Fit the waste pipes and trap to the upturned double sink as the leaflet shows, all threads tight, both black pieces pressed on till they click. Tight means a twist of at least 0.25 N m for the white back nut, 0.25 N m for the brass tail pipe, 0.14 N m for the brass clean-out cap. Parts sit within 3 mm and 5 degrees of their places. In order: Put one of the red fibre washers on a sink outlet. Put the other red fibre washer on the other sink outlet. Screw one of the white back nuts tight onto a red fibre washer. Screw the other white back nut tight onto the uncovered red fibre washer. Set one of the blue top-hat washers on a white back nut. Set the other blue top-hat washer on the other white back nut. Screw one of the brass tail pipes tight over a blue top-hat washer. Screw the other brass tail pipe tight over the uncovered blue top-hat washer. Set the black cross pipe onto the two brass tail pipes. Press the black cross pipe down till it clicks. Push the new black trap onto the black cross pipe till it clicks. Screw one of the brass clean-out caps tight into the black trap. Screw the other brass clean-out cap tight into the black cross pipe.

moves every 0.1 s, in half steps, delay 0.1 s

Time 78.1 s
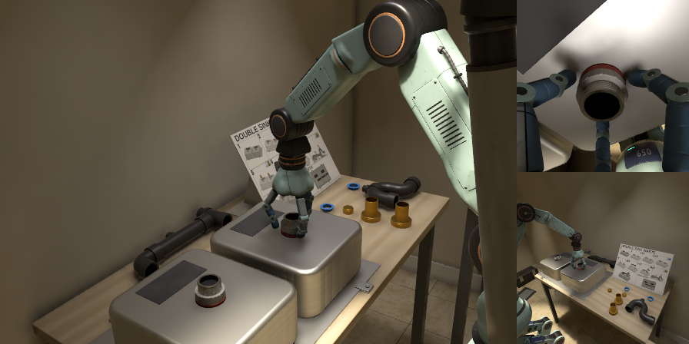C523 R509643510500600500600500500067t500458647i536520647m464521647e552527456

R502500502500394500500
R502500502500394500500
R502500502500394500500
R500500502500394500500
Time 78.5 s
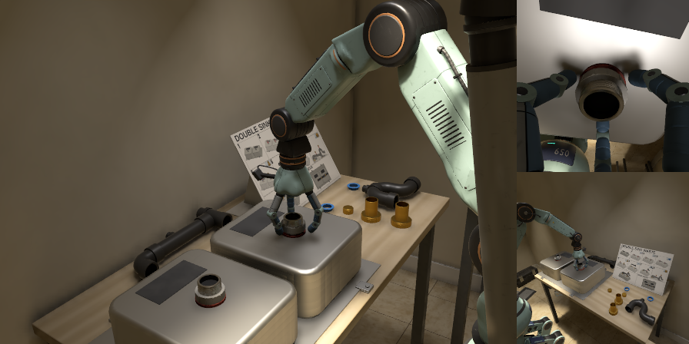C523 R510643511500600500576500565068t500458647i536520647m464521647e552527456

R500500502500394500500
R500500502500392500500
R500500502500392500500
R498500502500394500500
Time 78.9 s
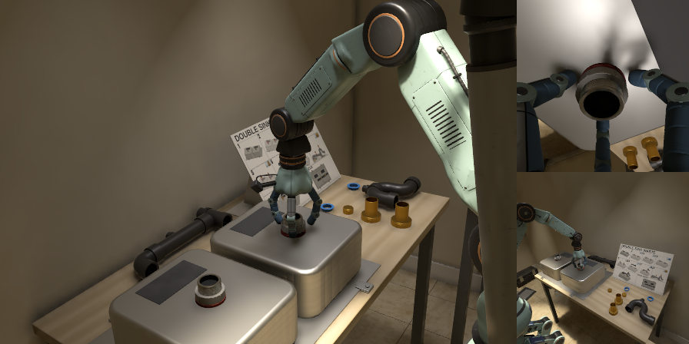C523 R510643511501600500506500600068t500458647i536520647m464521647e552527457

R498500502500394500500
R498500500500394500500
R498500500500394500500
R498500500500392500500
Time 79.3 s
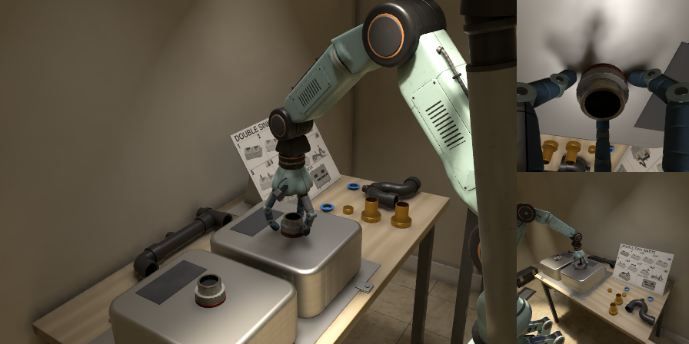C523 R509643511500600500425500566068t500458647i536520647m464521647e552527457

R498500500500394500500
R498500500502392500500
R498500500502394500500
R498500498500394500500
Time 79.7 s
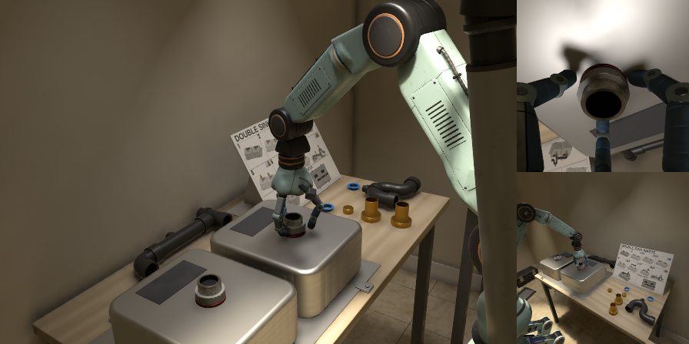C523 R509643511500600501400500491068t500458647i536520647m464521647e552527456

R498500498500394500500t500505500i496498500m504498500
R498500498500404500500
R498500498500420500500t500505500i496498500m504498500
R500500500500444500500t500506500i496498500m504498500
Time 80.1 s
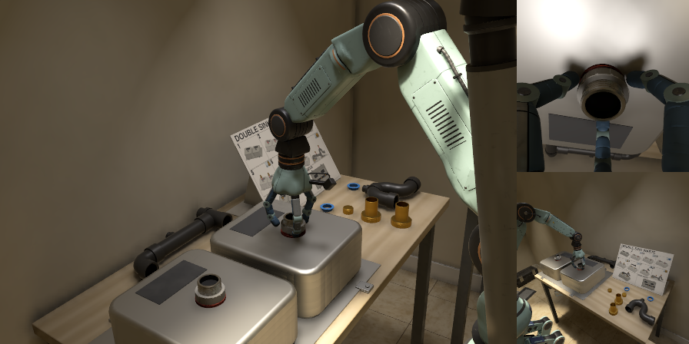C523 R508643511499600500430500428060t500462647i533519647m467519647e552527456

R500500500500468500500t500506500i496498500m504497500
Rt500500499i500499500m504497500
Rt500499499i500499500m504497500
Rm504498500
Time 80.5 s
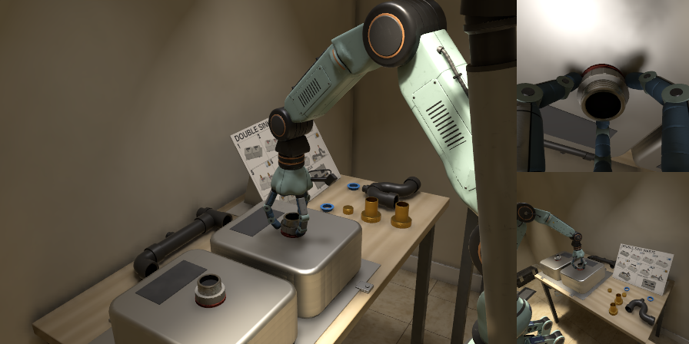C523 R508643510499600500441499419056t500463646i532519647m471516647e552527456

Rt500502500i498498500m501500500
R502500500500504500500t500514496i483490494m516491494
R502502500500526500500t500526491i469482485m529483484
R500502502500556500500t500533485i461477475m538478474
R500502502500586500500i462477477m537478476
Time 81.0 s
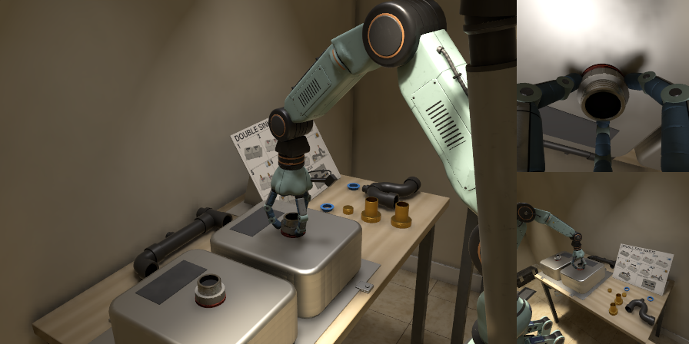C523 R508643511499600500430499428051t500466646i530519646m473516646e552527457

R502500502500606500500t500531486
R502500502500616500500
R502500502500620500500
R502500500500618500500
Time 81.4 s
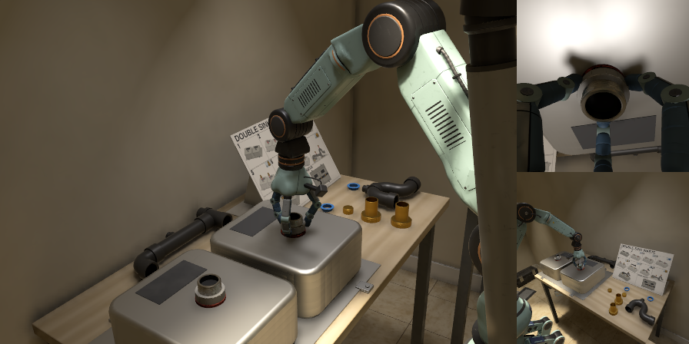C523 R509643511500600501401500489050t500466646i529519646m474516645e552527457

R502500500500616502500
R502500500500618502500
R502500500500620500500
R502500500500620500500
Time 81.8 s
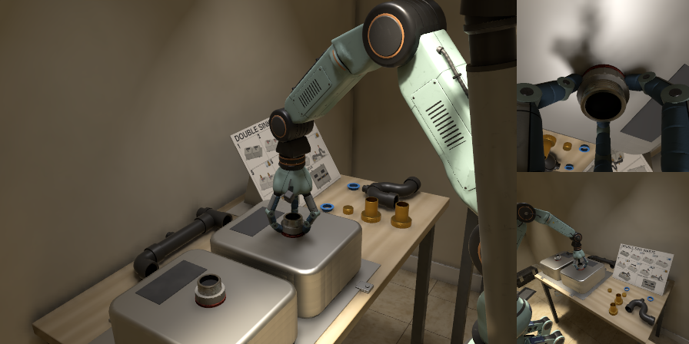C523 R509643511500600501437500578050t500466646i530518646m474516645e552527457

R502500500500620500500
R500500500500620500500
R500500500500620500500
R500500500500616502500
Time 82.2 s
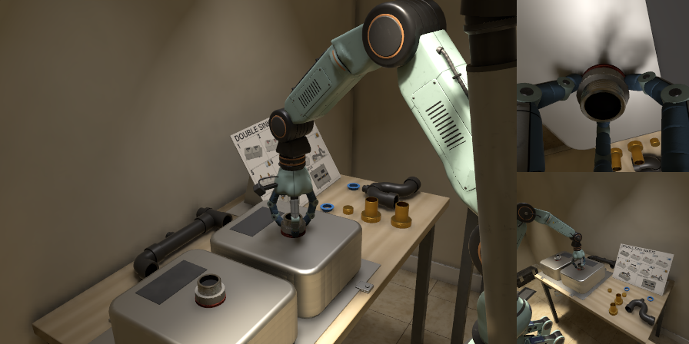C523 R510643511501600500522500598050t500466646i529518646m474515645e552527457

R500500500500618500500
R500500500500620500500
R498500500500618500500
R498500500500618500500
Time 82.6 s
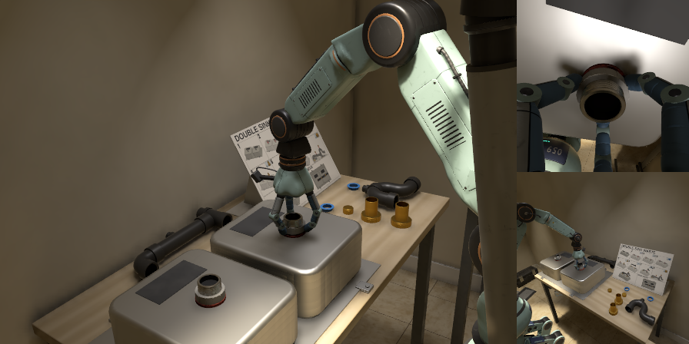C523 R510643510500600499590500543050t500466646i529518646m474515645e552527456

R500500502500612500500i464476478m535478477
R500500502500590500500
R500500502500564500500t500524491i471481486m528483485
R500500502500536500500t500509498i490493497m511494497
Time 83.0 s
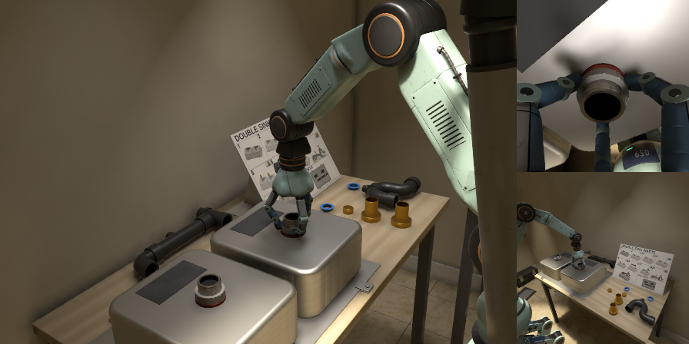C523 R509643510500600499595500470050t500466646i529518646m474515645e552527456

R502500502500512500500t500499500i501500500m500501500
R502502502500498500500t500497500i503501500m498502500
R502502502500488500500t500495500i504502500m497502500
R502500502500460500500t500493500i506503500m492505500
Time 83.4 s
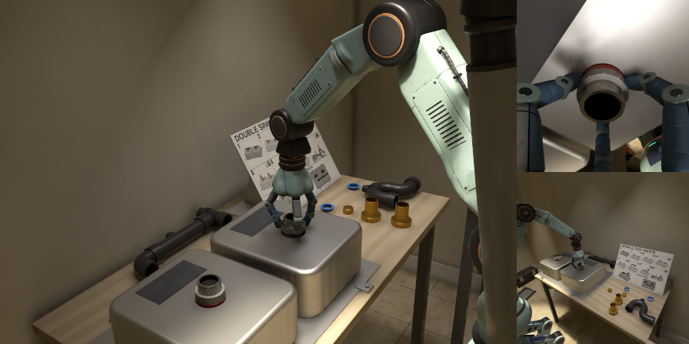C523 R509643510500600499593500462055t500463646i531520646m471517646e552527457

R502498500500432500500i505502500m491505500
R502498500500410500500t500498500i503501500m494503500
R502500500500398500500m498501500
R500500502502396500500i500499500
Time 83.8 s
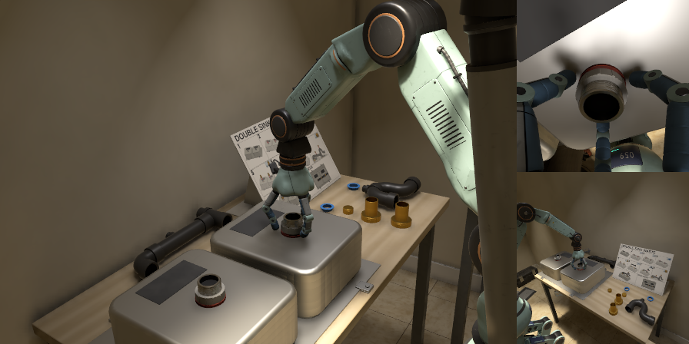C523 R510643510500600499599500516068t500457646i536522646m463521646e552527457

R500500502502394500500
R500500502500394500500
R500500502500392500500
R500500502500394500500
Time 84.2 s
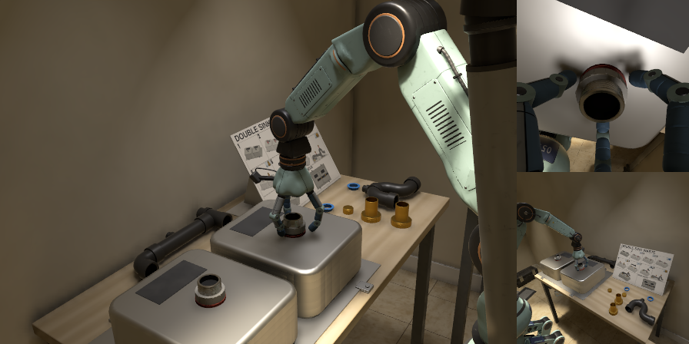C523 R510643511500600500557500582068t500458646i536521646m464521646e552527457

R500500502500394500500
R500500502500392500500
R500500502500392500500
R498500502500392500500
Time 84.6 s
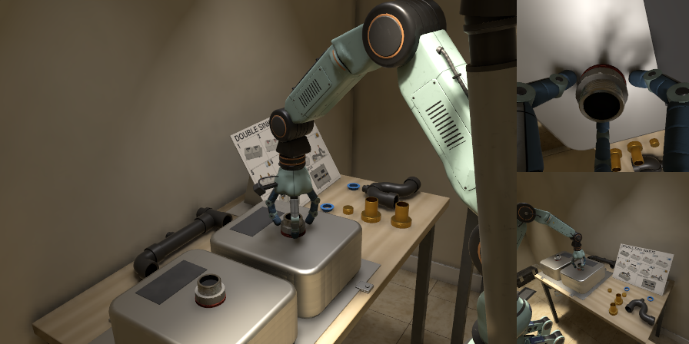C523 R509643511500600500480500598068t500458646i536521646m464521646e552527457

R498500500500392500500
R498500500502394500500
R498500500502396500500
R498500500500394500500
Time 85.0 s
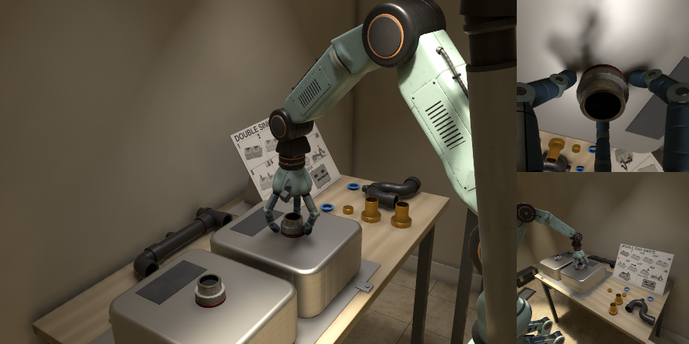C523 R509643511500600501415499553068t500458646i536521646m464521646e552527457

R498500500500394500500
R498500500500394500500
R498500498502394500500
R498500498502394500500
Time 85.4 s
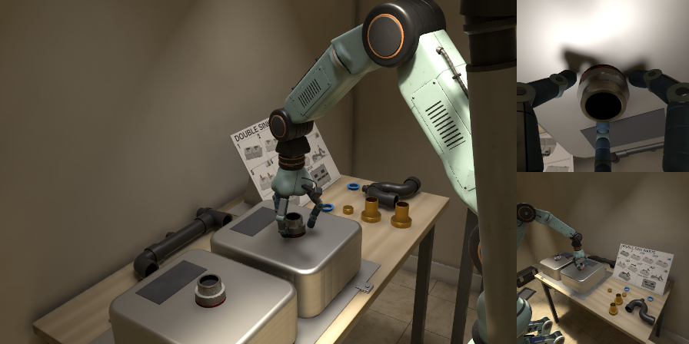C523 R509643511499600500401499485068t500458646i536521646m464521646e552527457

R498500498500396498500t500504500i496498500m504498500
R498500498500406498500
R500500498500418500500t500504500
R502500500500444500500t500504500i496498500m504498500
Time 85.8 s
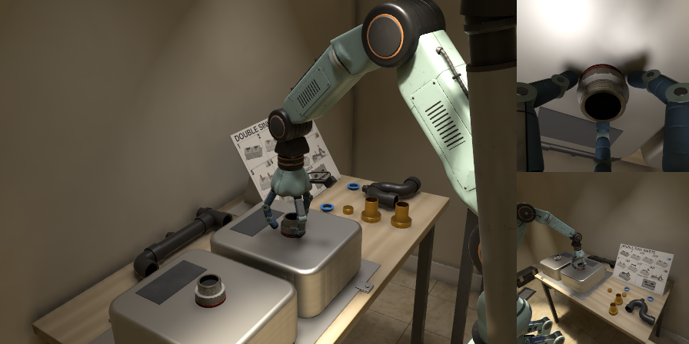C523 R508643510500600500445500416061t500461646i533519646m466520646e552527456

R500500500500468500500t500504500i496498500m504498500
Rt500504500i501500500m504498500
R500500500500498500500t500499500i501500500m504498500
Rt500499500m504498500
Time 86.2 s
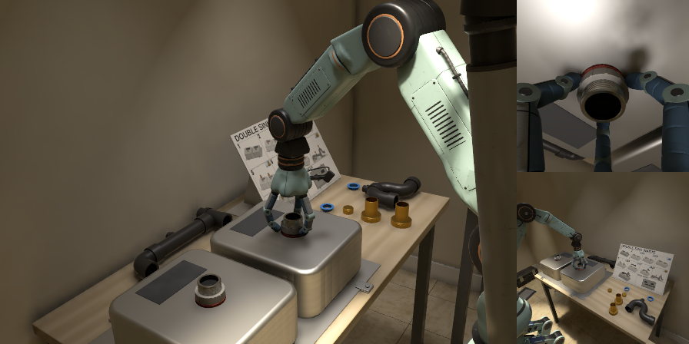C523 R508643510500600500465500407056t500464646i533519646m471517646e552527457

Rm504498500
R500500500500504500500t500508499i491494498m508495498
R500502500500528500500t500520494i476486491m522487490
R500502502500556500500t500531487i463479480m535479478
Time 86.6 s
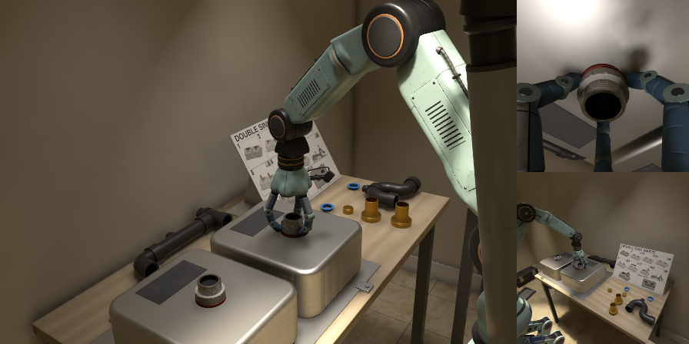C523 R508643510500600500456500410052t500465646i531518646m473516646e552527457

R502502502500586500500t500532485i462478477m536478475
R502502502500608500500t500531486m536479476
R502500502500616500500i463478478
R502500502500618500500
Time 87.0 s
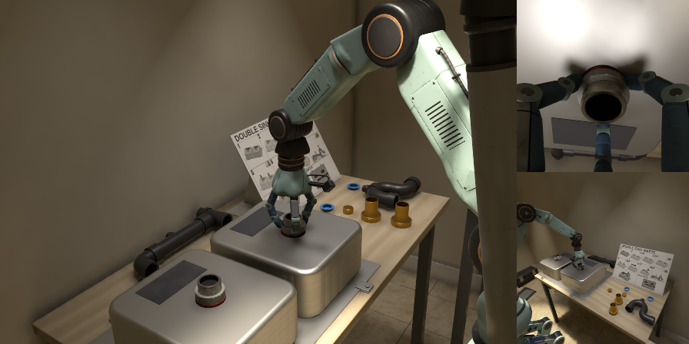C523 R509643511500600500407500463050t500467646i530518646m474516646e552527457

R502500502500620500500
R502500502500620500500
R502500502500618502500
R502500500500618502500
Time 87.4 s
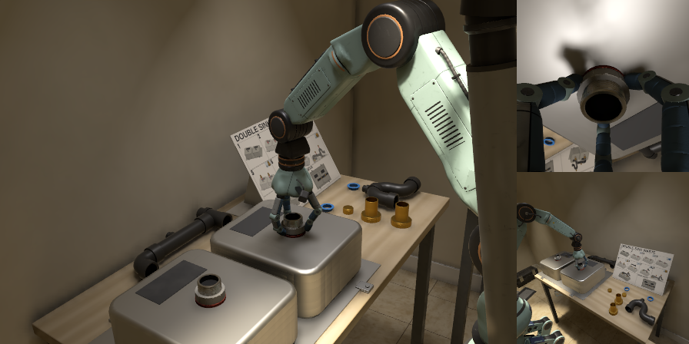C523 R509643511500600500408500539050t500467646i530517646m474516645e552527457

R502500500500620500500
R500502500500618500500
R500502500500618500500i462480478m535478477
R500500500500620500500
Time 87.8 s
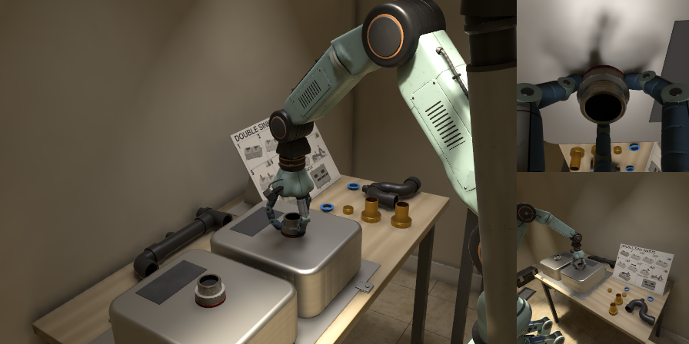C523 R510644511501600500474500597050t500467646i530517646m474516645e552527457

R500500500500616500500
R500502500500618500500
R500502500500620500500
R500500500500618500500
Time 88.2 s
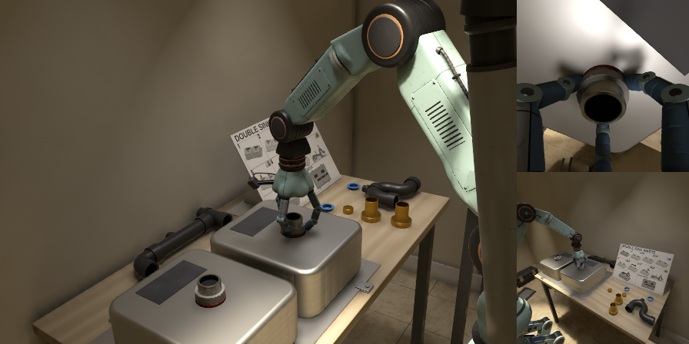C523 R510644510501600500559500581049t500467646i529518645m473515645e552527457

R500500500500618500500
R500502500500614500500
R500502500500590500500
R500500500500562500500t500523491i472483486m529484485
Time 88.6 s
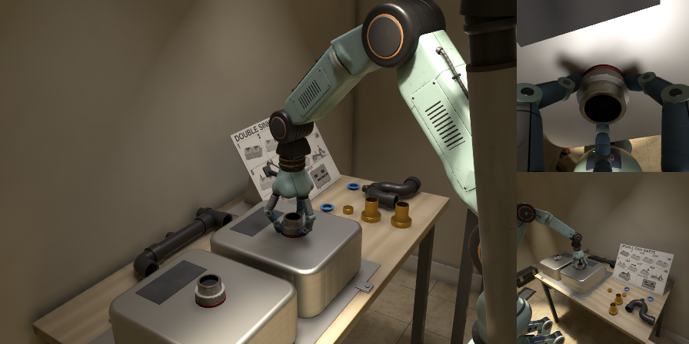C523 R509644510500600499600500501049t500467646i529518645m473515645e552527457

R502500500500534500500t500508498i490494497m511494497
R502502500500514500500t500499500i501500500m499500500
R502502502500500500500t500497500i502502500m498501500
R500502502500486500500t500496500i504503500m496502500
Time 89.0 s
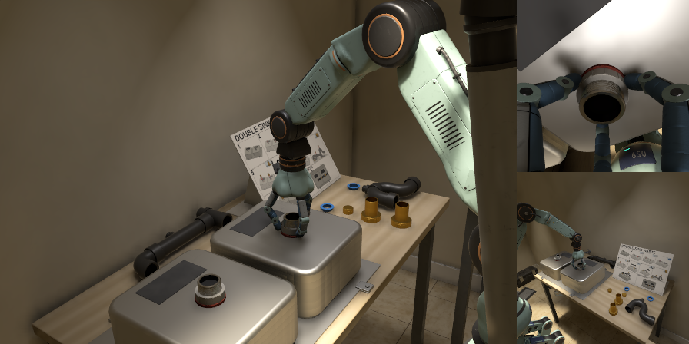C523 R509644510500600499599500486054t500464646i531519646m471516646e552527457

R500500500500460500500t500494500i506504500m492505500
R502498500500434500500t500494500i505502500m492506500
R502498502502412500500t500497501i503501501m495504501
R502500502502398500500
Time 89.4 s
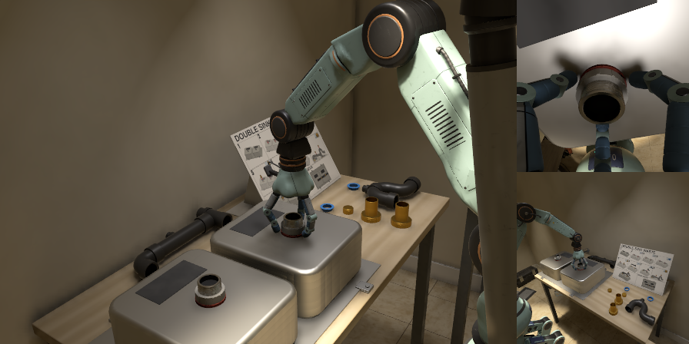C523 R510644510500600499597500522067t500458646i536522646m464520646e552527457

R500500502500394500500
R500500502500394500500i500499500
R500500502500396500500
R500500502500394500500
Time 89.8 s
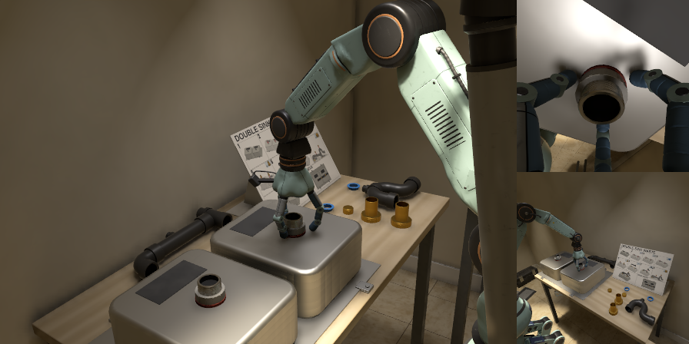C523 R510644511500600500552500585068t500458647i537521647m463521647e552527457

R500500502500392500500
R500500502500392500500
R498500502500396500500
R498500502502392500500
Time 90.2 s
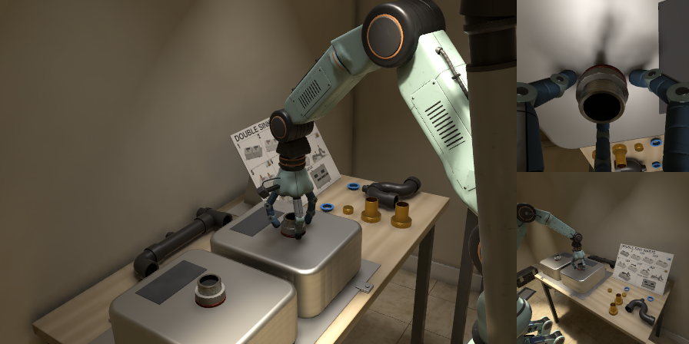C523 R509644511500600500464500593068t500458647i537521646m463521647e552528457

R498500500502394500500
R498500500500394500500
R498500500500394500500
R498500500500394500500
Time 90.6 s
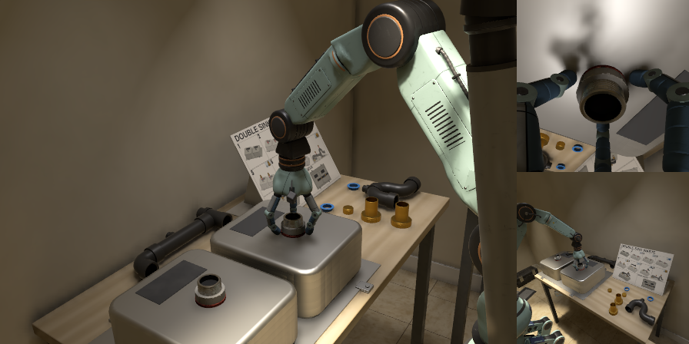C523 R509644511500600500408500539068t500458647i537521646m463521647e552527457

R498500500500394500500
R498500500500394500500
R498500498502394500500
R498500498502392500500
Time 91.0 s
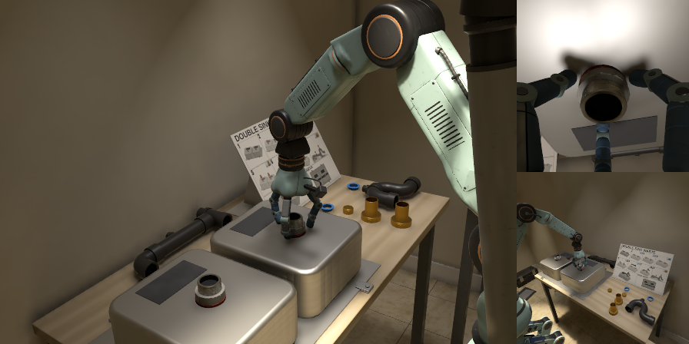C523 R508644511499600500409499459068t500458647i537521646m463521647e552527457

R498500498500394498500
R500500498500398498500t500506499i496498500m505497499
R500500498500404500500
R500500498500418502500i496498500m505497500
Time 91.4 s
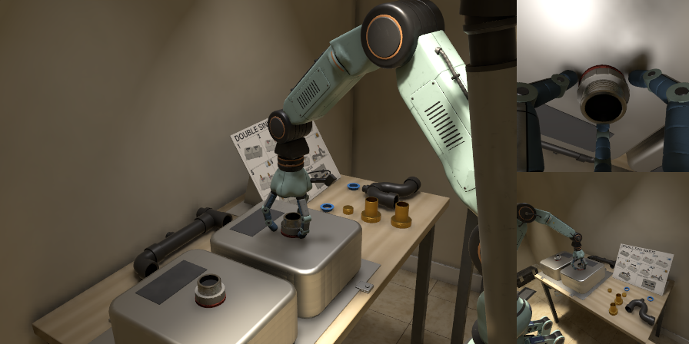C523 R508644510500600500462500408061t500462646i534520646m466520646e552527457

R500500498500444500500t500505500i496498500m504498500
R500500500502470500500i496498500m504498500
R500500500500486500500t500499500i496498500m504497500
R500500500500496500500i501500500m504497500
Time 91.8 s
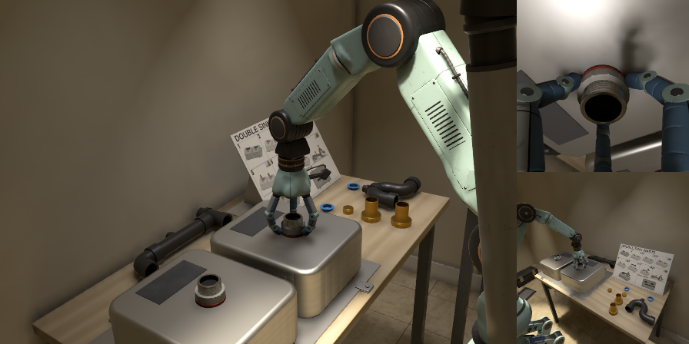C523 R509644510500600500490500400054t500464647i531519647m471517647e552527457

Ri501500500m504497500
Rt500507499i492495498m507496498
Rt500520494i475486490m522487490
R500500500500504500500t500531488i463478480m534480479
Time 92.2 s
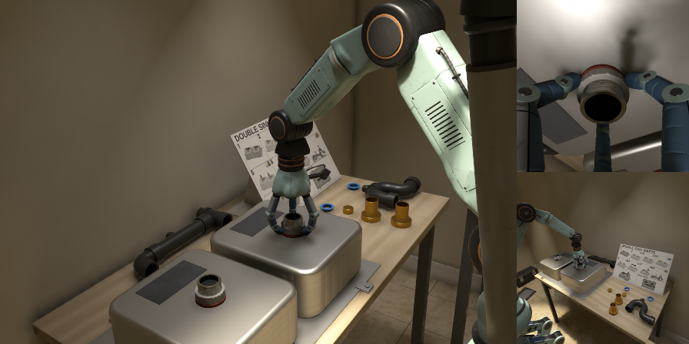C523 R508644510500600500490500400051t500466646i530518646m473516646e552527457

R500500500500528500500t500532486i461477476m537478475
R500500502500556500500
R500500502500582500500
R500500502500598500500
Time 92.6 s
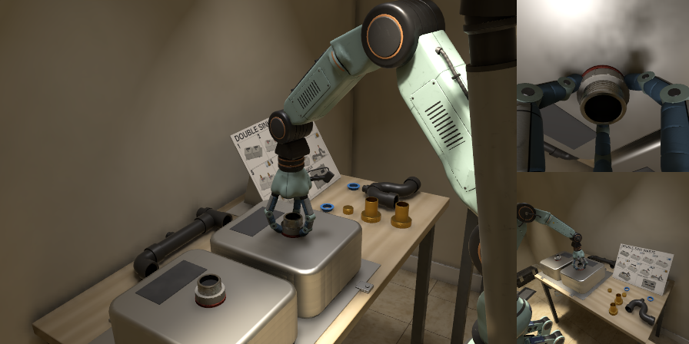C523 R508644510500600500462500408049t500467646i529518646m474515646e552527457

R500500502500606500500m536479476
R500500502500608502500
R500500502500610502500
R500500502498608500500
